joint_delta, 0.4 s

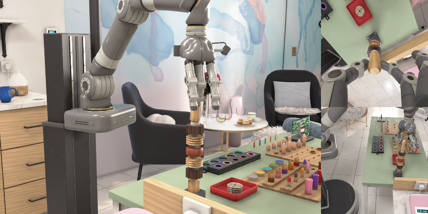R joints 17 34 -18 64 -21 101 -12, 627 -293 342, 0 0 -100, 61 -79 0, 21, tips 0 -23 174, 30 94 176, 0 21 177, -30 94 176. Torso joints 697. Base. Camera 1032 -1301 501, -45 88 -17, 89 46 0

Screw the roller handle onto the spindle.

R444510400505554509933485t500536480i500500500m500446464r500500500 B500500500
